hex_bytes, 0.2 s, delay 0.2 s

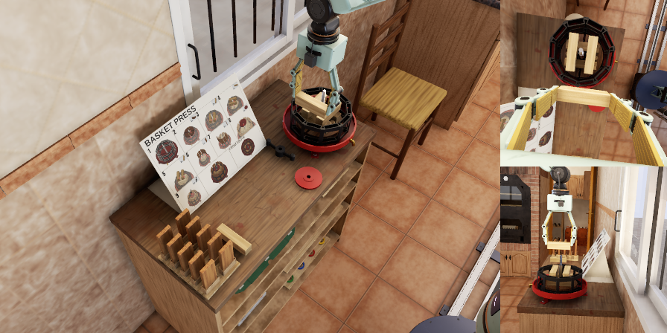R 198 944 1032, -1 100 -1, 76 0 -65, 119. Camera 2051, -1 78 63, 100 1 0

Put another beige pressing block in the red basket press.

A1B7A773E800800800609
